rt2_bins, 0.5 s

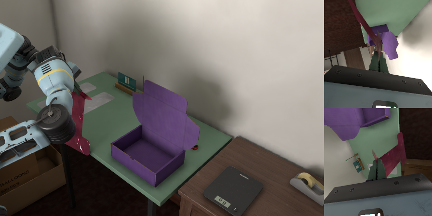R 543 47 313, 46 15 -88, -82 -30 -48, 2. L 495 193 312, 55 -59 -59, 83 29 48, 2. Base. Camera 279 -1079 1000, 42 71 -56, 87 -48 5

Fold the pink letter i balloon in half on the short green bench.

0 189 150 127 137 100 128 249 189 150 127 138 101 128 245 128 128 128
